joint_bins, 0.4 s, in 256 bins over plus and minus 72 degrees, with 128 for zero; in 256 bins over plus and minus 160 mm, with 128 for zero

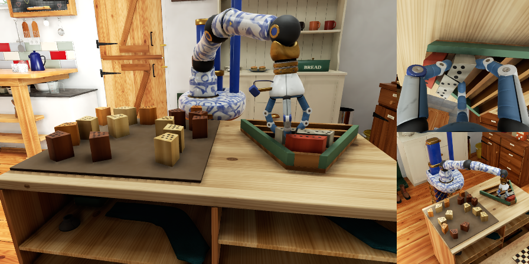R joints -15 64 36 44 -31 73 -134, 639 316 79, 6 10 -99, -99 14 -5, 50, tips 0 -32 144, 29 16 145, -31 15 144. Torso joints 480. Base. Camera 1318 193 285, -94 -16 -30, -17 99 -2

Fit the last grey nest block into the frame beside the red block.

128 128 128 127 128 128 128 130 128 111 133 127 135 131 129 140 132 128 128 128 128
